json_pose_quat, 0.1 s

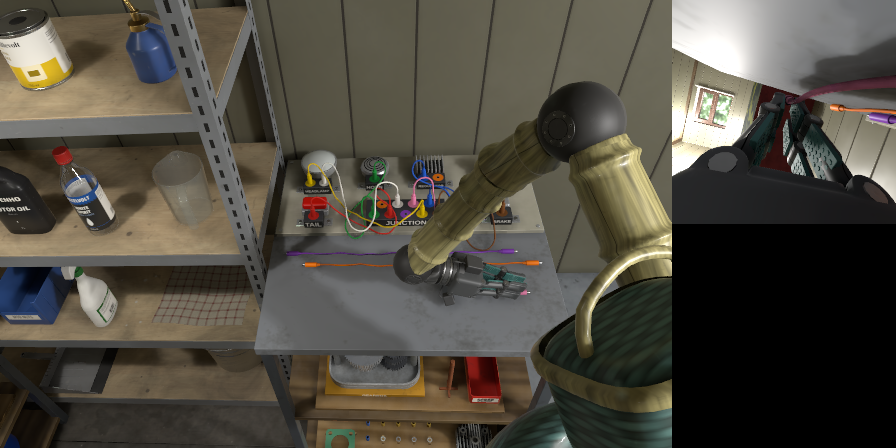R 563 -143 862, -23 -92 -32, 97 -25 -1, 11. Base. Camera -71 274 1845, 68 -5 -73, -17 -98 -9
{"arm": {"position": [0.563, -0.143, 0.862], "rotation": [0.358, 0.639, 0.499, -0.463], "gripper": 0.011}, "base": [0.000, 0.000, 0.000]}

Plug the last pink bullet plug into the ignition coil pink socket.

{"arm": {"position": [0.580, -0.144, 0.905], "rotation": [0.335, 0.662, 0.500, -0.446], "gripper": 0.000}}
